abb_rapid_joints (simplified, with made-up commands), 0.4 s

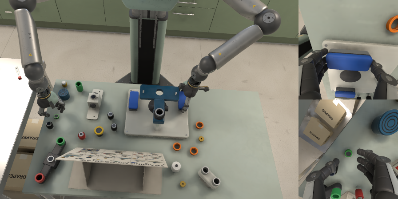R joints 87 53 -123 77 -55 6 -19, 534 -448 63, 0 0 -100, -71 70 0, 45, tips 0 -32 145, 23 30 147, 0 30 147, -23 30 147. L joints 85 49 -121 112 -51 -10 -32, 421 212 70, 0 -16 -99, 100 1 -1, 104, tips 0 63 145, 23 -59 147, 0 -59 147, -23 -59 147. Torso joints 784. Base. Camera 1149 10 1182, -54 2 -84, -4 100 5
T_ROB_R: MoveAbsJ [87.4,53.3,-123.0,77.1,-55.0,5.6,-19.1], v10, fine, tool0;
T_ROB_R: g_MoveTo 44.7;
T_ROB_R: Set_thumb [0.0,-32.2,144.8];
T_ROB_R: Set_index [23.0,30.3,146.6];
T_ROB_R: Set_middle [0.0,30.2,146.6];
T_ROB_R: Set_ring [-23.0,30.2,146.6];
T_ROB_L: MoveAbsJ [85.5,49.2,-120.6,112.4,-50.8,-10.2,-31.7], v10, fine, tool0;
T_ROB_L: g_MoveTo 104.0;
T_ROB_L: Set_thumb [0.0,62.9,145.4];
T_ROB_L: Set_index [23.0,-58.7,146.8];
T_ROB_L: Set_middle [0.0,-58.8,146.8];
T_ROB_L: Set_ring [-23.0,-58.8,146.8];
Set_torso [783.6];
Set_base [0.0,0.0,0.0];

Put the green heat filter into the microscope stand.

T_ROB_R: MoveAbsJ [87.3,53.4,-123.0,77.1,-54.8,5.5,-19.1], v10, fine, tool0;
T_ROB_R: g_MoveTo 45.4;
T_ROB_R: Set_thumb [0.0,-32.6,144.9];
T_ROB_R: Set_index [23.0,30.5,146.6];
T_ROB_R: Set_middle [0.0,30.5,146.6];
T_ROB_R: Set_ring [-23.0,30.5,146.6];
T_ROB_L: MoveAbsJ [84.6,48.7,-120.6,111.1,-50.1,-10.2,-32.4], v20, fine, tool0;
T_ROB_L: g_MoveTo 88.6;
T_ROB_L: Set_thumb [0.0,28.8,145.6];
T_ROB_L: Set_index [23.0,-39.8,147.8];
T_ROB_L: Set_middle [0.0,-39.8,147.8];
T_ROB_L: Set_ring [-23.0,-39.9,147.8];
Set_base [0.1,0.0,0.0];
